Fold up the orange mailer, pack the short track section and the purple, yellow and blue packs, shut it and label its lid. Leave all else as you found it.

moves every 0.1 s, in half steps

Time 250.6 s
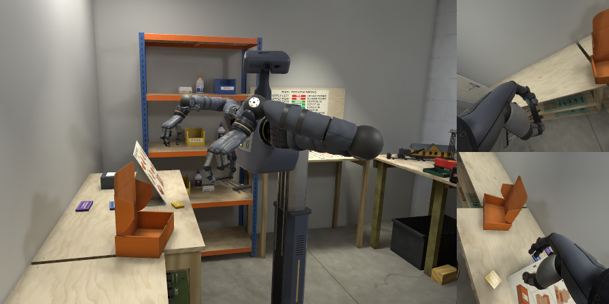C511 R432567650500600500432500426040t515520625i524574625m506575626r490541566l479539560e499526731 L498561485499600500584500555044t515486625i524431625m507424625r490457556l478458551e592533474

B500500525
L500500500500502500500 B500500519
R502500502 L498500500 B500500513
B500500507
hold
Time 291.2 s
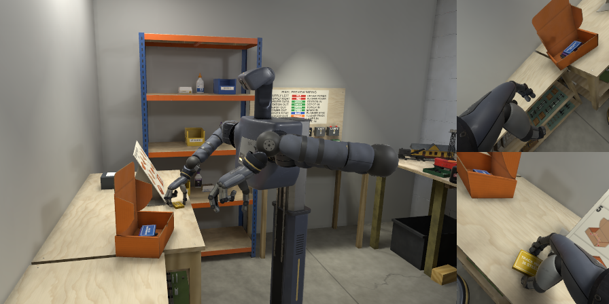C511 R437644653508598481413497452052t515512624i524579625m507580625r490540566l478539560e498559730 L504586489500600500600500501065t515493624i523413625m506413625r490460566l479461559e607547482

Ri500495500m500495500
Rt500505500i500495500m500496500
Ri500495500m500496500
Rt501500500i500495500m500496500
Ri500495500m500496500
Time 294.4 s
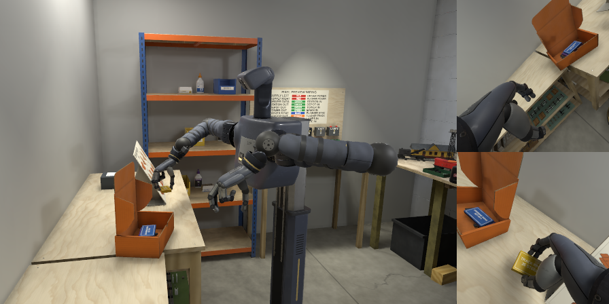C511 R425615624506598480408498461041t515514625i524569626m506570625r490543556l478542551e472555723 L504586489500600500600500501065t515493624i523413625m506413625r490460566l479461559e607547483

R507490349500512502500t501516498i499492499m500493498
R531492353500512500500i499491498e340506356 Le500502500
R550494358498514500500e363518337
R565494378498514500500t501516498e392512332
R568492401500512500500i499492498 Le498500500
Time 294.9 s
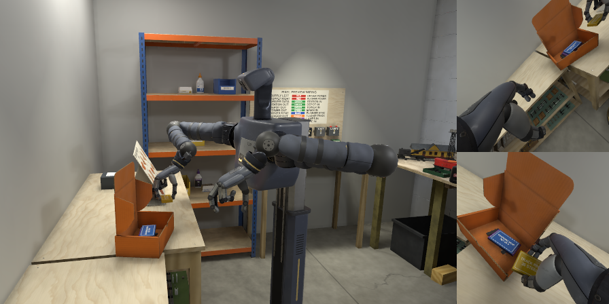C511 R437613587503598479404497473040t515514624i524569626m506569625r490543556l478542551e431555683 L504586489500600500600500501065t515493624i523413625m506413625r490460566l479461559e607547483

R550496413500512500500
R522498412500512500500
R486504407500510500500t501515498i499493498
R454510404500508500500t501513498m500494498
R425524432500506500500t501514498
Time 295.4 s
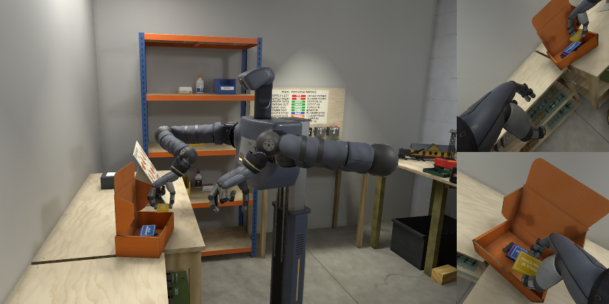C511 R435614562501598479402498482040t515514624i523569625m507569625r490543556l478542551e423558650 L504586489500600500600500501065t515493624i523413625m506413625r490460566l479461559e607547483

R410538470t501516498m500493498e501514504
R432530496t501517498e501508518
R471512504e500502512
Rt501515498
Rt501512499i500494499m499494498
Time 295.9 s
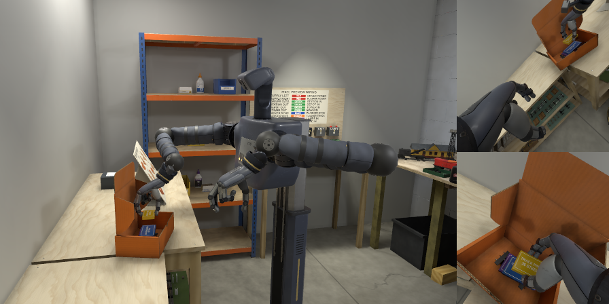C511 R423619560501598479402497483040t515514624i523569625m507570625r490543556l478542551e424560651 L504586489500600500600500501065t515493624i523413625m506413625r490460566l479461559e607547483

R498502500
R498536502
R500578502498502500500i499494499m500495498
R502578500e505542491
R502546500
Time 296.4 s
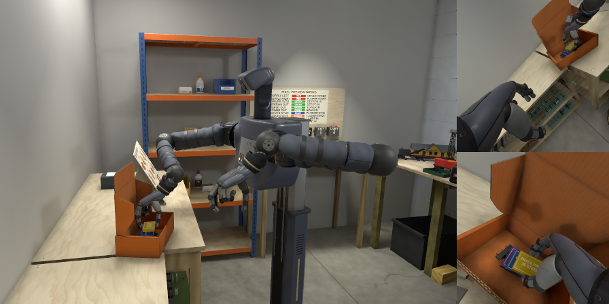C511 R423633560501598479401497484041t515514625i524569626m506570625r490543556l478542551e424567650 L504586489500600500600500501065t515493624i523413625m506413625r490460566l479461559e607547483

R500520500
R500510500t501510499i499495499
Rt500504500i500498500m500498500
Rt500499500i500501500m500501500
Rt500498500i500502500m500502500
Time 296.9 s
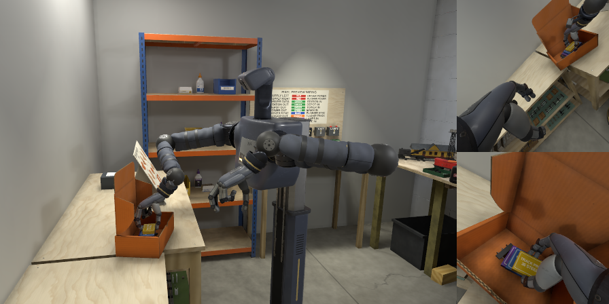C511 R423634560500598478401497484043t515512625i524570626m507570625r490543556l478542551e425568650 L504586489500600500600500501065t515493624i523413625m506413625r490460566l479461559e607547483

Rt500497500i500503500m500504501
Rt500496500i500504500m500505501
Rt500494500i500512500m500514501r500498504l500499503
R502504500t500497500m500515501r500499503
Rt500502500m500514500r500498507l501498506
